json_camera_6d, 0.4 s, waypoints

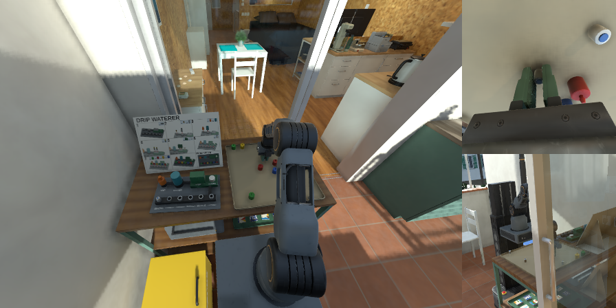R 193 20 892, 0 68 73, 100 -7 7, 13. Base. Head -7 47. Camera 693, 0 -68 -73
{"arm": {"position": [0.193, 0.020, 0.892], "rotation": [-0.099, -0.729, 0.678, 0.995, -0.073, 0.067], "gripper": 0.013}, "base": [0.000, 0.000, 0.000], "head": [-0.123, 0.819]}

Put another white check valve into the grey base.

{"arm": {"position": [0.189, 0.015, 0.884], "rotation": [-0.090, -0.729, 0.678, 0.996, -0.066, 0.061], "gripper": 0.000}, "base": [0.000, 0.000, 0.000], "head": [-0.123, 0.819]}
